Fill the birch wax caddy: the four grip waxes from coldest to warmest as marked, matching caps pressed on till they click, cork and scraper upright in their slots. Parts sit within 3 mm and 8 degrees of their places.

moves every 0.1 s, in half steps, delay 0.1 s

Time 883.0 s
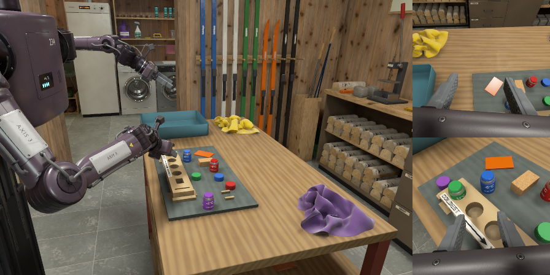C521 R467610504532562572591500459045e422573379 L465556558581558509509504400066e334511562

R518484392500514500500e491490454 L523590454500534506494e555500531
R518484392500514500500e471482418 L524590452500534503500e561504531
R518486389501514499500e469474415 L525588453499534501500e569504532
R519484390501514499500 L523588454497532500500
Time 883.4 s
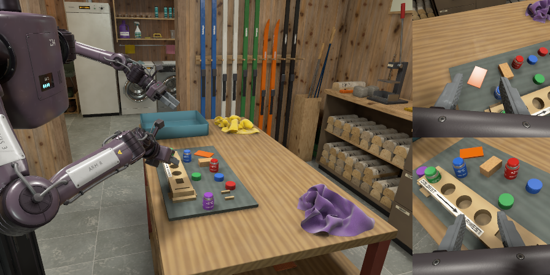C521 R471607480539562568587500450045e416571359 L471577549578561488482503402052e345510568

R518486392500514500500 L522590456497532500500
R518484392500516500500 L522588456497534500500
R518484395501514499500 L520582457497532500500
R519484393501514499500 L519574461499528499500
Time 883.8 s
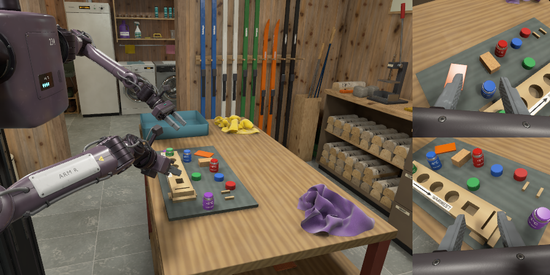C521 R476603453548561563579500439045e407560337 L478599538571561465455501411052e370512575

R518484392501514499500 L514560468499522499500
R515484392501514499500 L507538478500516500500
R516482393501514499500 L502518487500508500500
R518482392500514497500
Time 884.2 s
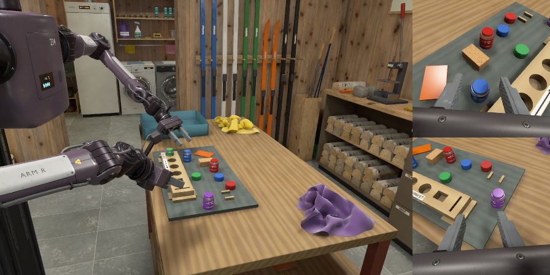C521 R480600432554561558573500432045e401549326 L481611532565560454442501418052e381514575

R518484392500514497500 L499500499500500500500
R516484393503514497500
R518484392503514497500
R519484390501514499500
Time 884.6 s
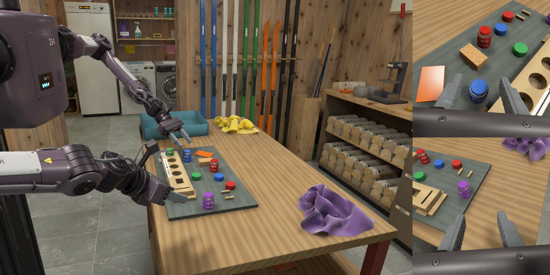C521 R484597408561559553565500424045e394530316 L481612532565560453441500419052e383515575

R518486397501514499500
R514486406501512499500
R511488423501510499500 L497498500
R507492448501508499500
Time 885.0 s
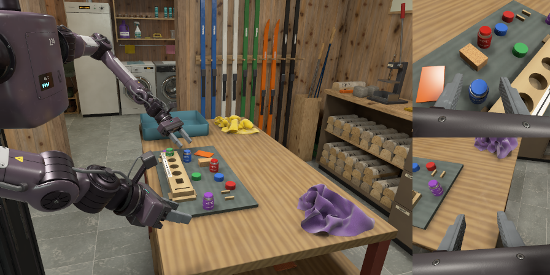C521 R488593385567558547558500418045e390512313 L481612532565560453441500419052e383515575

R503496473
R499498490
hold
hold
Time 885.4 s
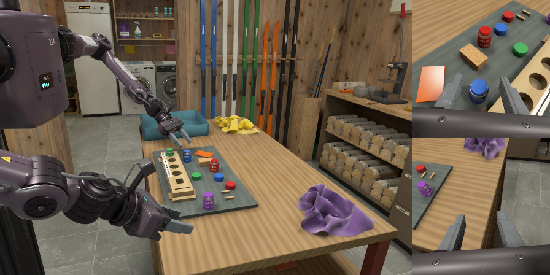C521 R489592378568557545555501416045e390507313 L481612532565560453441500419052e383515575

hold
hold
L497498500
L496496501
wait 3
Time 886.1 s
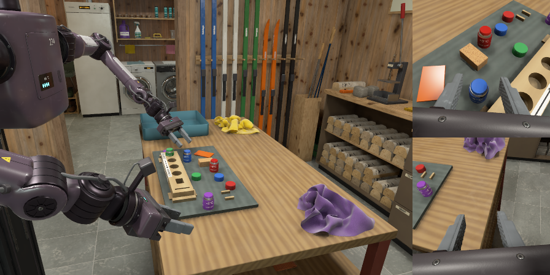C521 R489592378568557545555500416045e390507313 L481611532565560453441500419052e382515575

L501510499
L504522496
L507536493
L510542493
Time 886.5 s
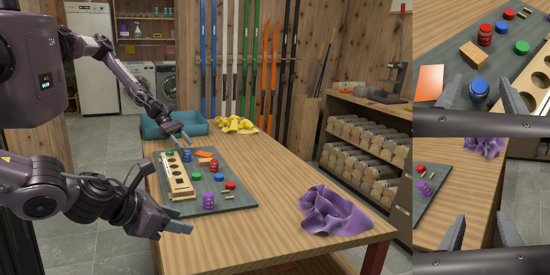C521 R489592378568557545555500416045e390507313 L482615531565560453441500419052e385515575

L510536493
L506526495
L500512497
hold
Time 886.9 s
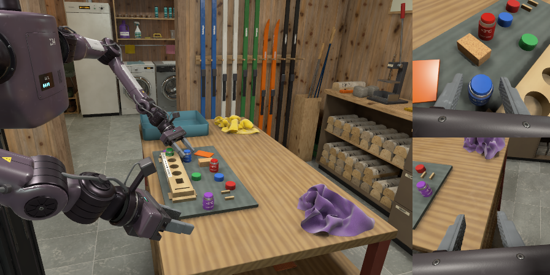C521 R489592378568557545555500416045e390507313 L484623530565560453441500419052e393520573

L497498500
L497498500500500500460
L499498499500500500460
L500498500500500500460
hold
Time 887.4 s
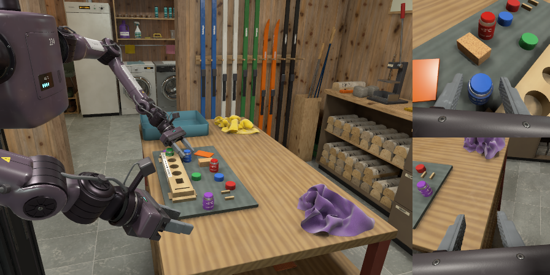C521 R489592378568557545555500416045e390507313 L484622530565560453441500419052e393520573

hold
L497498500500500500460
L497500500500500500490
L497500500500500500490
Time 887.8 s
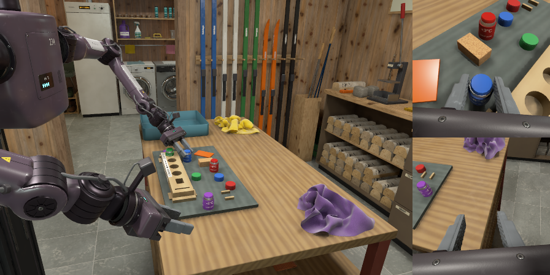C521 R489592378568557545555500416045e390507313 L484622530565560453441500419034e393519573

L497492500500500500490
L497480500
L497460497501496499500
L492440491500490500500
L485446487501480501500
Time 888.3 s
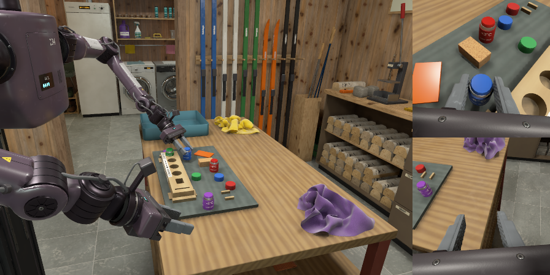C521 R489592378568557545555500416045e390507313 L483617530566560455443501418034e386516574

L480470483501470501500
R497500500 L477490480500464503500
L476498479500464503500
L476498479501464501500
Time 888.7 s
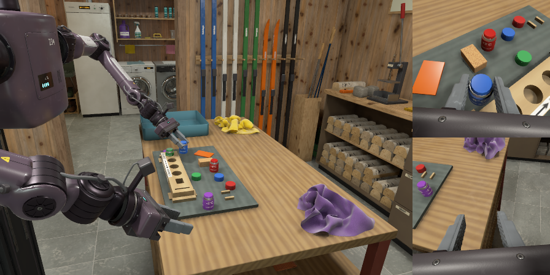C521 R489592378569557545555500416045e390507313 L480611527572562469461500408034e382515575

L476498479501464499500
L473498479500464497500
R497498500 L473496479499464496500
L474496480500466497500
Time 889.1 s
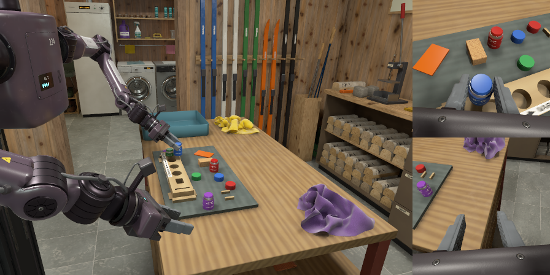C521 R489592378568557545555500416045e390508313 L474610521579562494491501400034e386518574

L477498483500468497500
L481504488500474497500
L488514492500484497500e527534489
L494514497
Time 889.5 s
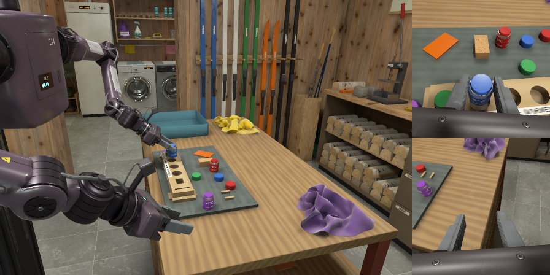C521 R489592378568557545555500416045e390508313 L470611518579560510512500401034e392523572

L496506498
hold
hold
hold
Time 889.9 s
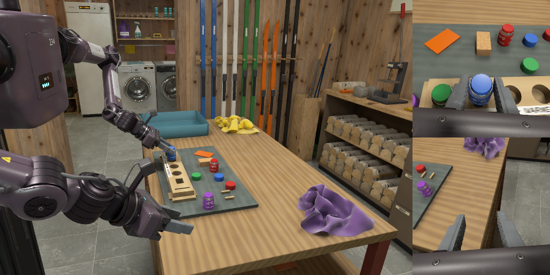C521 R489592378568557545555500416045e390508313 L469613518579560512514500401034e394527571

L500508500
L501516501
L499522501501498501500
L497526500
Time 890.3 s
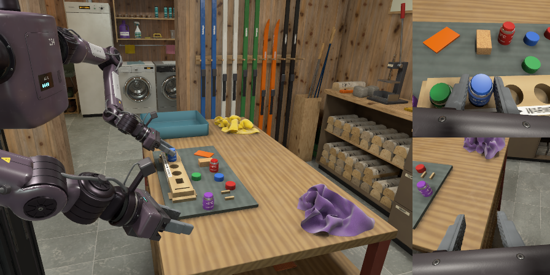C521 R489592378568557545555500416045e390508313 L469615518579560512514501401034e395528571

L497526500500500500500
L497522500
L497512500
hold
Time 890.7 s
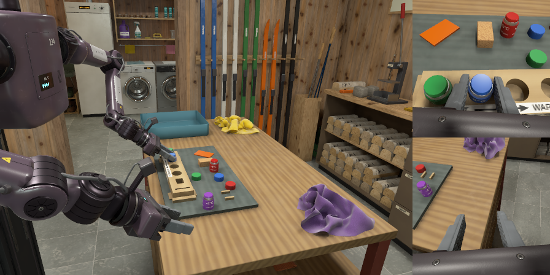C521 R489592378568557545555501416045e390508313 L469620518579560513515501401034e398531569

hold
hold
L496502501500500500514
L496502501500500500511
hold
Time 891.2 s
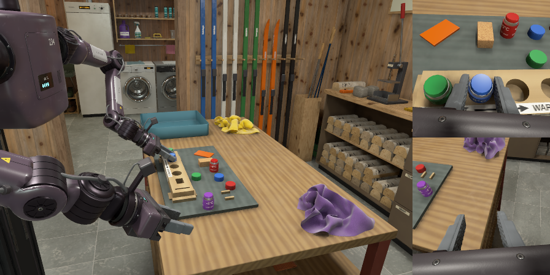C521 R489592378568557545555501416045e390508313 L469620518579560513515501401034e398531569

hold
hold
hold
L497496500
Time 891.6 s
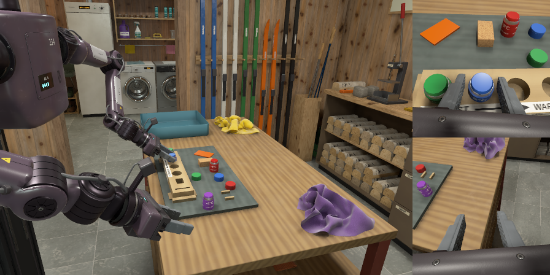C521 R489592378568557545555501416045e390508313 L469621518579560513515501401045e398531569

L494488500
L490476498
L486456488500502500500
L489442473500504500500
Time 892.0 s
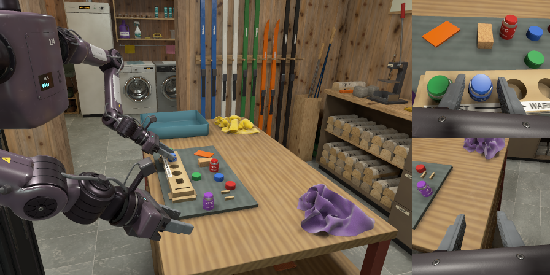C521 R489592378568557545555501416045e390508313 L468617517579560512515501401045e397530570

L507454448500508497500
L529472422500514497505
L542488410499516499500e561524472
L548496410499514499503e567524466
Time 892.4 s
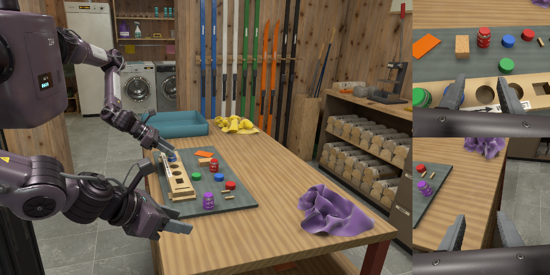C521 R489592378569557545555500416045e390508313 L472608504580559506507501400045e399530569

L547500412500514497500
L544498411500516497500
L542496410500516497500
L544498411499516499500
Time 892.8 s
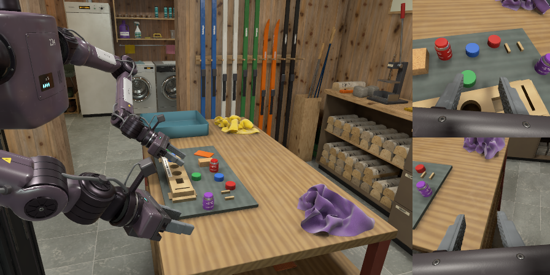C521 R489592378568557545555501416045e390508313 L483608484582558497496501400048e413536561

L545500410499516499500
L545500413499516499503
L545498413499516499500
L544498414500514497500
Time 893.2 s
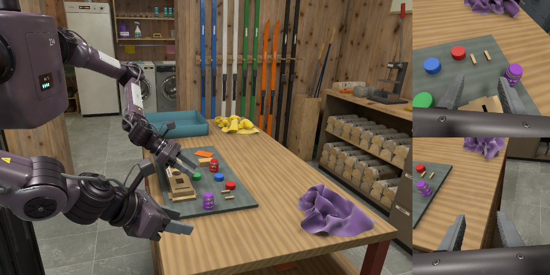C521 R489592378568557545555501416045e390507313 L495609461581556486482500402048e424543548

L539502421500514497500
L531508436499512499500
L517516463
L505520487500504500500
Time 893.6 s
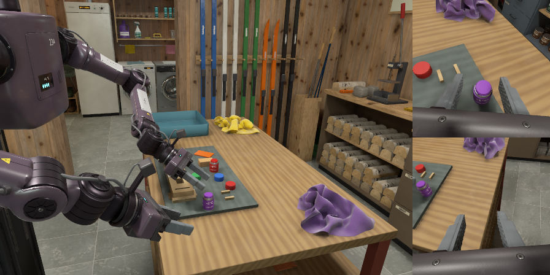C521 R489593377568557545555501416045e390507313 L502610447581555480475501403051e430547539

hold
L497502503
hold
hold
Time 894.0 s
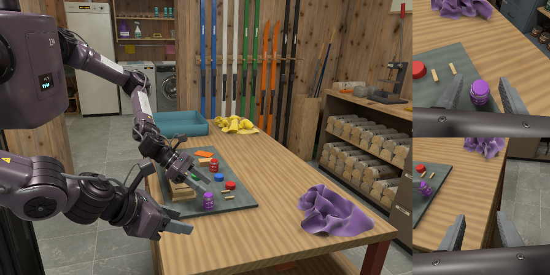C521 R489592378568557545555501416045e390507313 L503612446580555479474501404051e430548537

L500508500
L504520499
L507532499
L510540499
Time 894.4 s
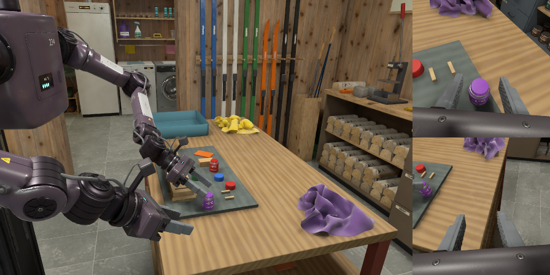C521 R489592377568557545555501416045e390507313 L504617445580556479474501404051e431550535

L510534499
L506522500
L500510500
hold
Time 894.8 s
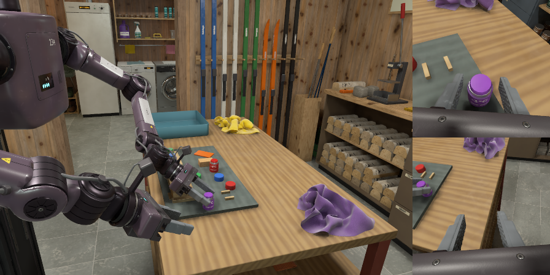C521 R489592378568557545555501416045e390507313 L506623445580555478474501404051e431552532

hold
L497498503500500500460
L497498503500500500460
L499498501500500500460
L500498503500500500460
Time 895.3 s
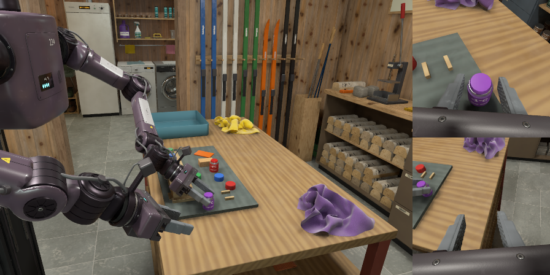C521 R489592378568557545555501416045e390507313 L506623445580556479474501404035e431552532

L499500501499500499465
hold
L497496503
L497486503
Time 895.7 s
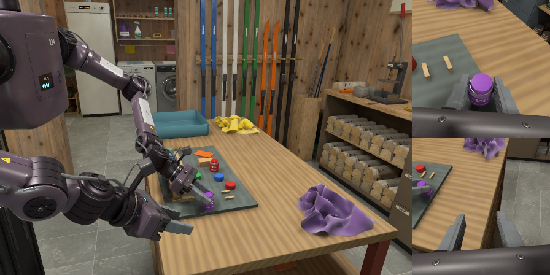C521 R489592378568557545555501416045e390507313 L506623445581555478474501404034e431552532

L497470506500498500500
L488452519500496500500
L477440537500492500500
L463454566500486500500
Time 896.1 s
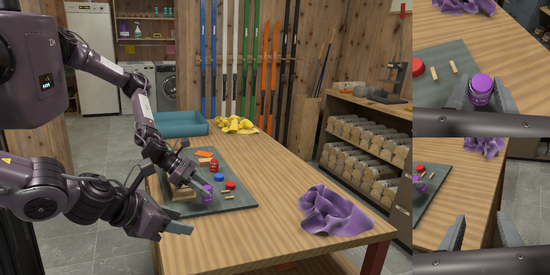C521 R489593377568557545555501416045e390507313 L504615448581555480476501403034e431549535

L451480588500480500500
L446496598499478499500
L444498599499478499500
L444498599500478500500
